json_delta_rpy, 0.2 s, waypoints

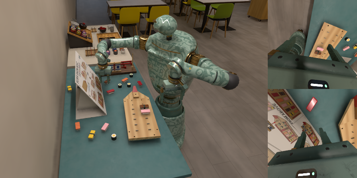R 515 -236 925, -1 1 -100, -63 78 2, 46. L 439 304 1031, 0 0 -100, 87 -50 0, 110. Base. Camera 1210 796 1713, -57 -59 -57, -73 69 1

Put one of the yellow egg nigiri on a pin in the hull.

{"right": {"position": {"x": 3.9, "y": -16.1, "z": -12.4}, "rotation": {"roll": -0.6, "pitch": -0.2, "yaw": -3.5}}, "left": {"position": {"x": 0.3, "y": 0.3, "z": -0.6}, "rotation": {"roll": 0.0, "pitch": 0.0, "yaw": -0.4}}, "base": {"forward": 0.1, "left": -0.2, "turn_left": 0.0}}
